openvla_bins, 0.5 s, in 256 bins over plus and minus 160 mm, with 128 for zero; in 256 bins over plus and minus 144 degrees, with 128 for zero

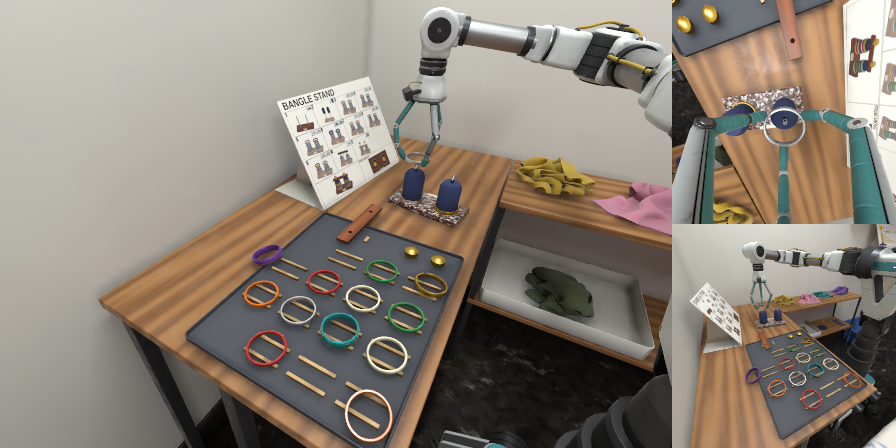R 215 -176 876, -1 83 56, -21 -55 81, 60, tips 0 -35 199, 31 18 199, -33 18 199. Camera 485, 1 -83 -56

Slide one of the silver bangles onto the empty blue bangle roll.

126 181 164 128 128 128 65 128 128 128 128 128 128 128 128 128
